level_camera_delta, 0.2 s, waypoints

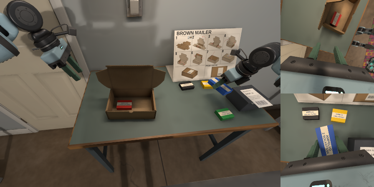R 396 390 424, -13 94 32, 92 0 39, 51. L -254 287 379, 31 95 6, 20 -1 -98, 45. Base. Head -6 47. Camera 504, 0 73 68, 100 0 0

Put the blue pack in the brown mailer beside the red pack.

R404485465499516500494 L500500499501500500500 B500499500
